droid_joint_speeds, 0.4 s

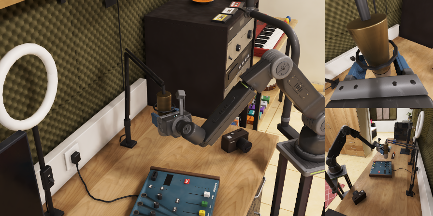R joints -1 35 102 -89 77 137, 511 -166 1076, 17 -97 -18, -98 -17 0, 67. Camera 903 996 1817, -27 -82 -50, -95 32 -2

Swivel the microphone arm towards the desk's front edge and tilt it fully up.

[0.00, 0.00, 0.00, 0.00, 0.00, 0.00, 0.40]
